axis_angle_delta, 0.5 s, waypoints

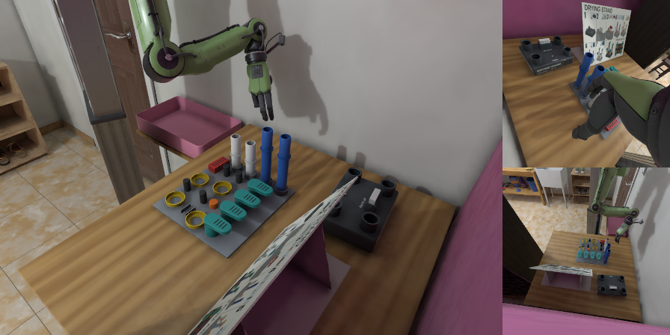R 340 -384 206, 26 3 -96, -51 -84 -16, 77, tips 15 0 124, 24 92 125, 6 93 125, -10 40 66. Base. Camera -123 -1153 662, 37 70 -61, 89 -46 0

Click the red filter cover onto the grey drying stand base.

position: -6.3 7.5 -5.6; rotation: 0.35 -0.05 -0.94 22.3; gripper: 7.8; thumb: 0.0 0.0 0.0; index: -0.1 0.1 0.0; middle: 0.0 0.0 0.0; ring: 0.0 0.0 0.0
base: 0.0 0.0 0.0
